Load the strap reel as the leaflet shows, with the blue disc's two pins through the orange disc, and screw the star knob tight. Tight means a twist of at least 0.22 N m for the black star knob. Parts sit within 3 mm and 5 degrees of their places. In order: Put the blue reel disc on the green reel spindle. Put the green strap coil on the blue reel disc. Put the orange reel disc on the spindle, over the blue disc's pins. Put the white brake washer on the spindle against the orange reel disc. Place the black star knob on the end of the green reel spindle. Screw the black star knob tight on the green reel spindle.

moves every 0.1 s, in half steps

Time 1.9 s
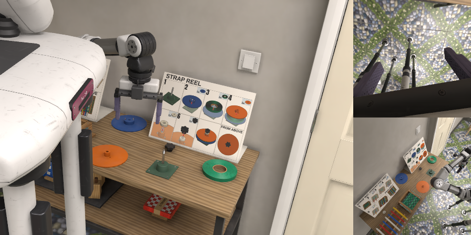C526 R483635513499600500600501493110e415605564

hold
B504501500
B514504500
B528508500
B542512500
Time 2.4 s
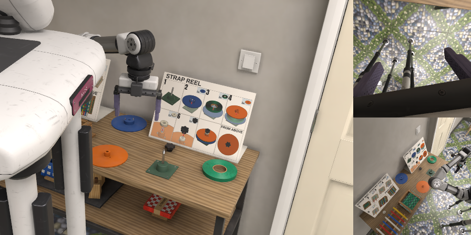C526 R482634518499600501600501493110e414605570

B553515500
B559517500
B561517501
B558517501
B552515500
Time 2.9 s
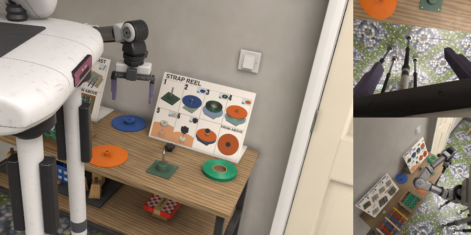C526 R475635552499600500600501493110e407605599

B543512500
B531508500
B516504500
hold
hold
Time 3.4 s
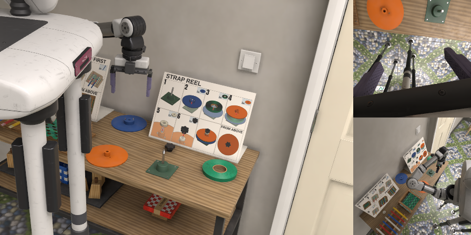C526 R473635563499600500600501493110e405605614

hold
hold
hold
hold
R503504499
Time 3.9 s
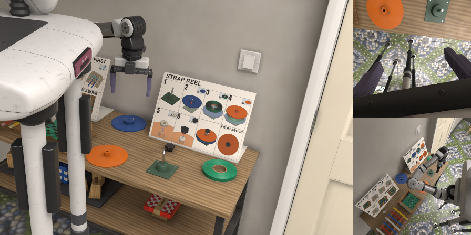C526 R473635562499600500600501493110e405605613

R514524502500504500500e504502502
R528548506500510500500e501494498
R542572508500514500500e514508502
R552590511500516500500e531530510
R557600511499518497500e545550512
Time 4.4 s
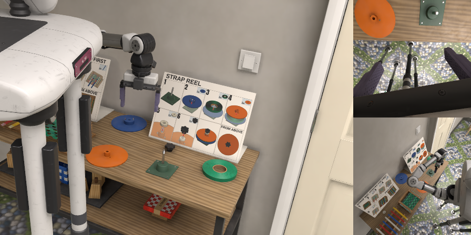C526 R481649564499600500599501484110e409607614

R559602511499520497500
R559602510501520498500
R561600510501520498500
R559600511501520498500
R557596511499518497500
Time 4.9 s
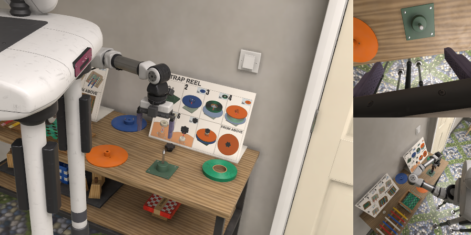C526 R497677567499600500594501465110e421621616

R547580508501514498500
R534558507501510498500
R518530504501506498500
hold
hold
R500500500500500500500
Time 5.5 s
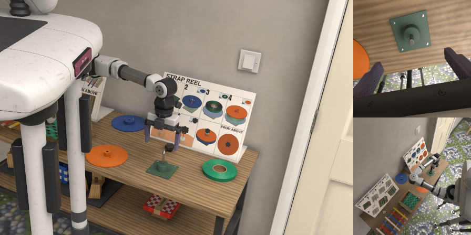C526 R503687568500600500591500459110e426627616

R500500504500500500464
R491502524
R482502549
R469504576
R462506597
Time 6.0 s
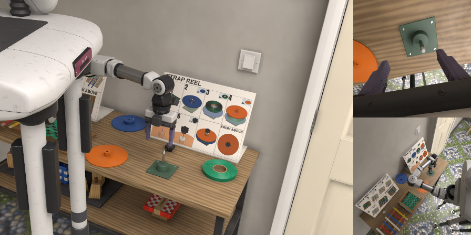C526 R499688577500600500591500459077e419628617

R459506609
R459506609
R460506607
R457506608
R457506608
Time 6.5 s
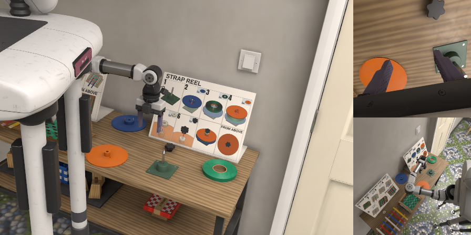C526 R489690605500600500591500459074e399630618

R457506608
R460506607e458514496
R459506609
R459506609
R457506608
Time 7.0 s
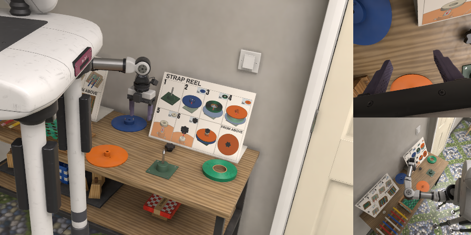C526 R478691633500600499591500459074e389632617

R458506606
R460506607
R461508603
R463514595
R470530574
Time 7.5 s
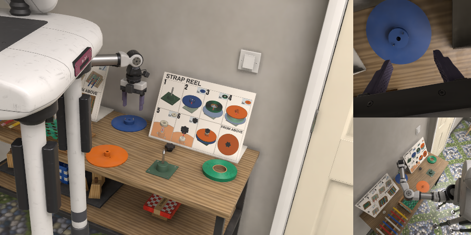C526 R467693659500600499591500459074e387633617

R480544553
R491552529
R496548514
R498532504
hold
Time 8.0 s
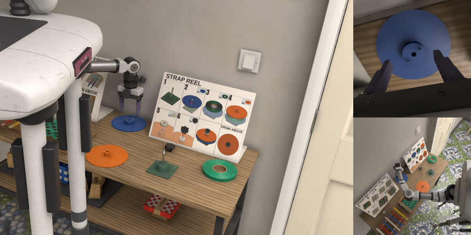C526 R464704667500600499591500459074e389639617

hold
hold
hold
R501518494
R501538489
R501546489
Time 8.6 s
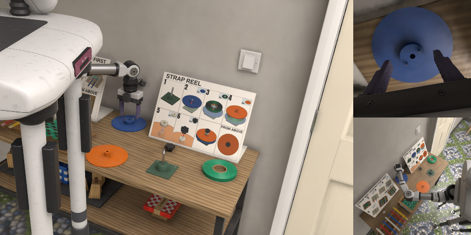C526 R464708666500600500591500459074e389641617

R500538496
R498534499
R500532500
R500520500
hold
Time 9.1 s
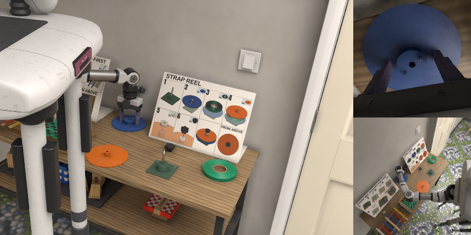C526 R464716665500600499591500459074e389645617

R500500500
R500500500502500501464
hold
hold
hold
hold
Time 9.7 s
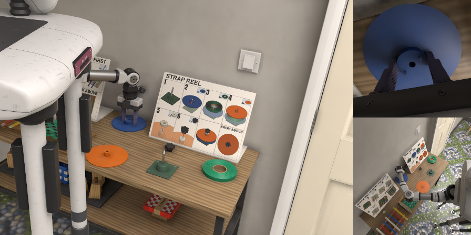C526 R464717665500600500591501459049e389644617

hold
hold
hold
R500474500
R500444500
R501412498
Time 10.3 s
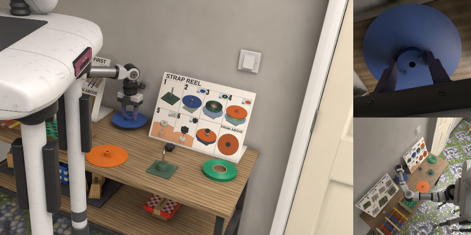C526 R464709665500600500591501459049e388642617

R500398491498500499500
R497400468
R495418438e465464490
R495452410500500500500e458480490
R500480394e457496489
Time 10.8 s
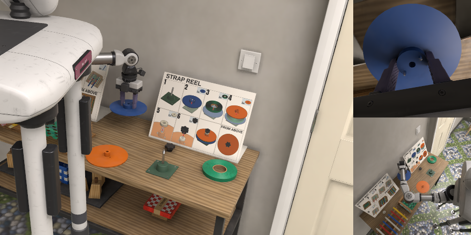C526 R463690651500600501591500459049e381632616

R516494388e478494494
R531504389
R547502394
R556498398
R562498399
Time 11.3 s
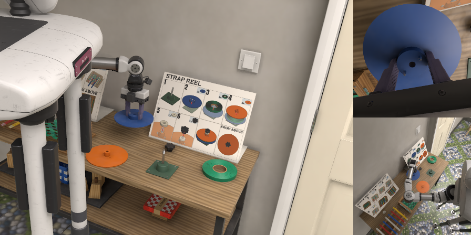C526 R474689624500600501591500459049e382630616

R561500400
R561500400
R561498400
R563498401
R562498403
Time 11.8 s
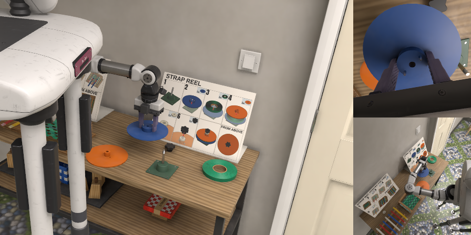C526 R490689599500600501591500459049e400629618

R560498402
R560498402e590506495
R558498408e591504489
R551500418e581502487
R536512442
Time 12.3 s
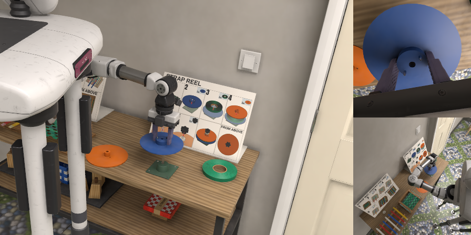C526 R504689576500600501591501459049e422629617

R521520463
R509518484
hold
R500500500
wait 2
R500502500
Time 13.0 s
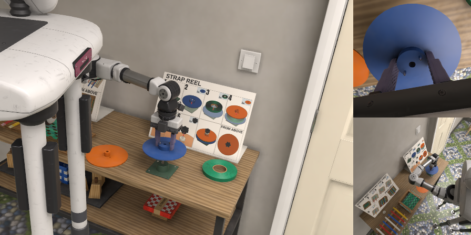C526 R506692573500600501591500459049e427630616

R500504500499498502500
R500510500499486502500
R500514500500474500500
R500516500500468500500
R502516501500466500500
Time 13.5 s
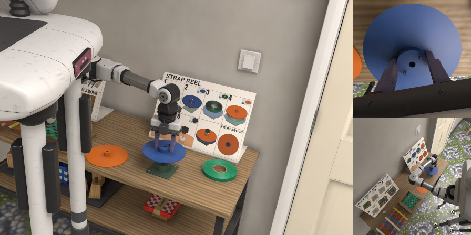C526 R506695573499600500597501477049e427631616

R502510501500466500500
R502508501501466498500
R502508501501466498500
R502506501500466500500
R501504503500466500500
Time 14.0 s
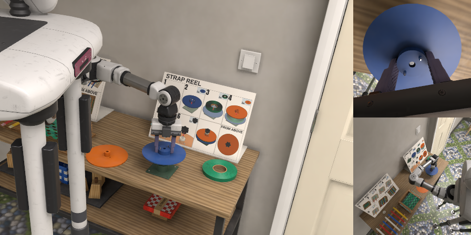C526 R506697573499600500600501507049e428632616

R502506501500466500500
R502504501500466500500
R502504501500466500500
R502504501499466497500
R502504501499468497500
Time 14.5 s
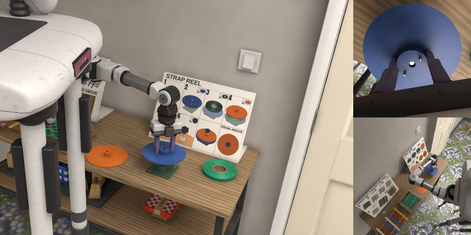C526 R506697573499600500593501536049e427631616

R502504501500480500500
R502504501500492500500
hold
hold
R502504501500508500500
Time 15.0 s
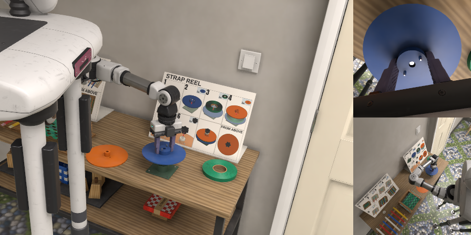C526 R506697573499600500591501542049e427631616

R502506501501524498500
R502504501501536498500
R502504501501540498500
R502500501502540501500
R502502501502540501500
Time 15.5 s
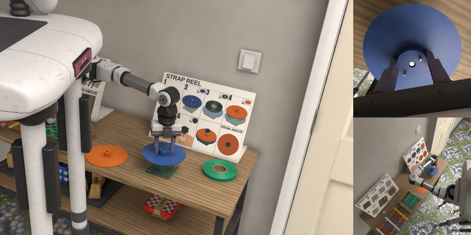C526 R506698573499600500599501512049e427632616

R502502501500540500500
R502504501501538498500
R502504501
R502504501500492500500
R502506501500470500500
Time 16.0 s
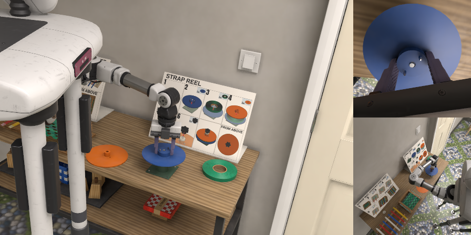C526 R506699573499600500600501498049e428632616

R502504501500462500500
R502502501501462498500
R502502501500460500500
R502502501498460499500
R502504501498460499500
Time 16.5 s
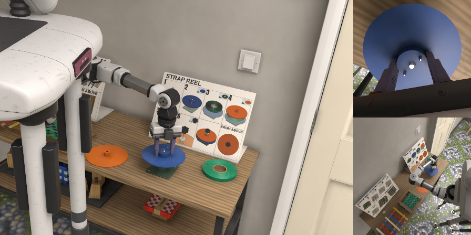C526 R506700573499600500595501532049e428632616

R502504501501468498500
hold
hold
hold
R504512502
R504526502
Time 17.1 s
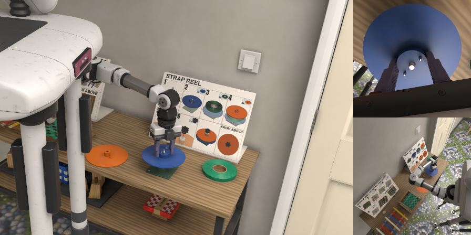C526 R506701573499600500591501542049e428633616

R503536503
R503536503
R504528502
R504520502500498500517
R503512503
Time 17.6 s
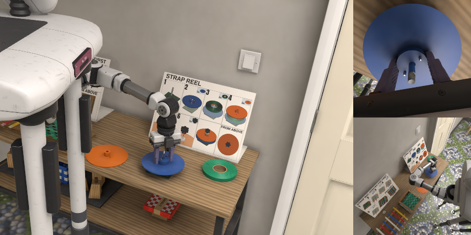C526 R506709572499600500591501542049e428636616

hold
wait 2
R500500500
hold
hold
R500474500
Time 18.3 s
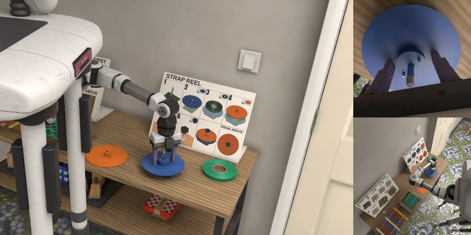C526 R506709573499600500591501542066e428637616

R501444498
R505414498
R517404497500506500494
R551426495500530500500
R583462492500556500500
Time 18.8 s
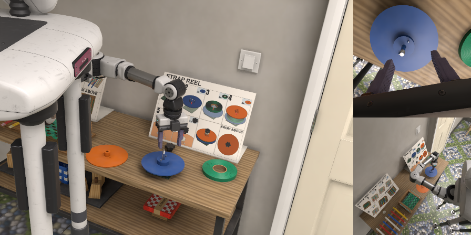C526 R513690572499600500595501530064e431627614

R604492488500570500504
R612504490501574498500
R617510490501574498500
R617512490501574498500
R617512490501574498500
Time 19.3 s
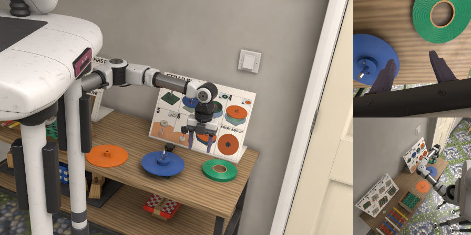C526 R542691570499600500594501465060e456630603

R617512490502574496500
R611512489502576496500
R601518491501572498500
R579530495501554498500
R554542496501532498500
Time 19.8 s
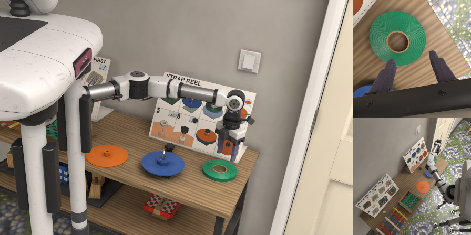C526 R567695568499600499560500420060e477634583

R531550499
R517550501
R506532501
R502512501501500498500
hold
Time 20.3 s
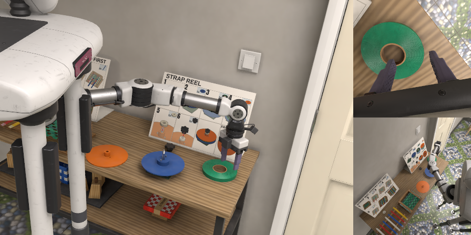C526 R570703568500600500558500418060e480638578

hold
R501522498
R500540496
R500546496
R502540496
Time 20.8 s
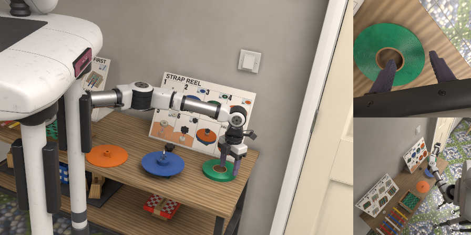C526 R570710567500600500558500418060e481642578

R501534498
R501530498
R500518500
hold
hold
R500500500500500500473
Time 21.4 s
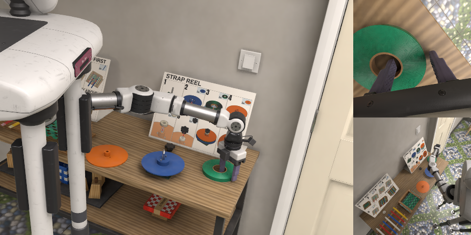C526 R570716567500600500558500418060e481645577

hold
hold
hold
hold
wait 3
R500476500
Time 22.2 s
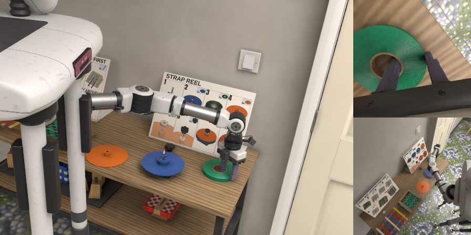C526 R570716567500600500557500418045e481645576

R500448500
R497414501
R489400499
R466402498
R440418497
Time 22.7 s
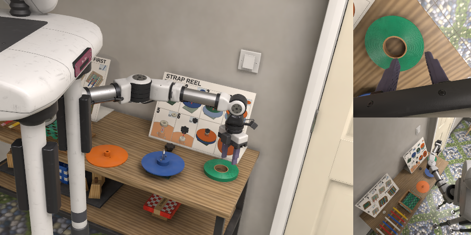C526 R567696566500600500558500418046e478634582

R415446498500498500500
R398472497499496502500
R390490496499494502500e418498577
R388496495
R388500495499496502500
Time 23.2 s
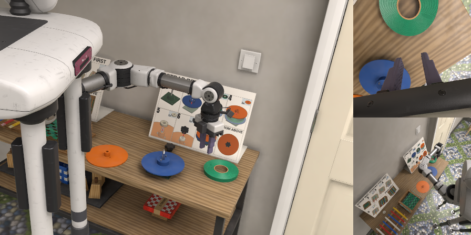C526 R542687565501600501560500420033e459629601

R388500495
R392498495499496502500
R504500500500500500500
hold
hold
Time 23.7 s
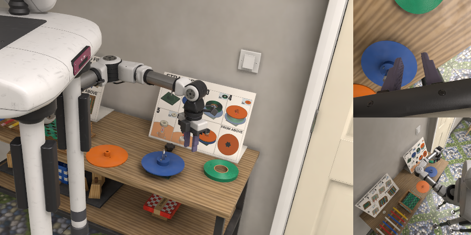C526 R531687565501600501561500421033e451629606

hold
hold
R522504501500502500527
R548508500
R572512500500504500500
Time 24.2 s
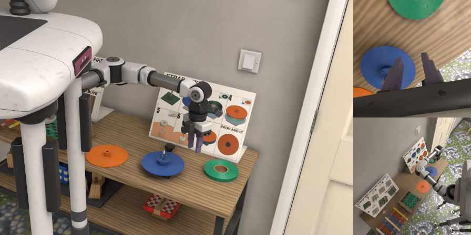C526 R536688565501600501560500420033e454629604

R588512501500506500500
R596514502500506500500
R598516501500506500500
R596520502500506500500
R591524502500508500500
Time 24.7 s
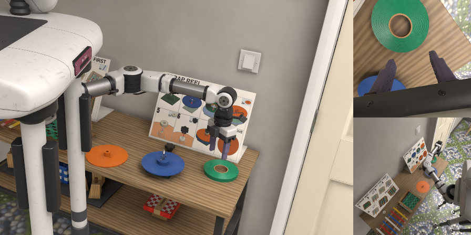C526 R559692566499600500556500417060e472632589

R572534502
R548544500
R526548501
R513542501
R504526502
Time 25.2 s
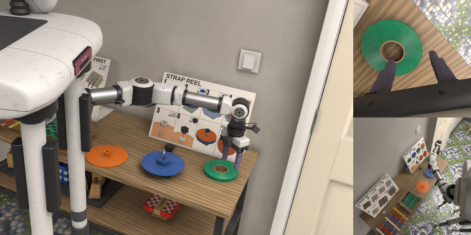C526 R571702566499600500554500416060e481638577

hold
R500500500
hold
R501504498
R502522501
R502540501
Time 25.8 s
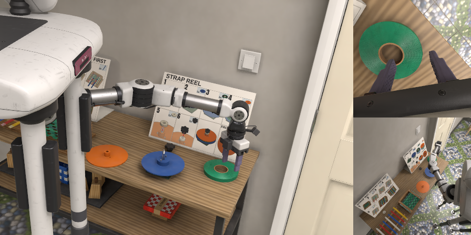C526 R571705566500600500554500416060e481639576

R502546501498500499500
R500540500
R499534502
R500530500
R502518501
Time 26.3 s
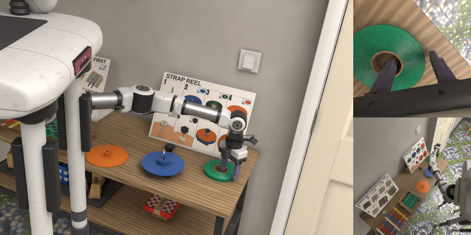C526 R571715566500600499554499416060e482644575

R500508500
hold
R500500500500500500473
hold
hold
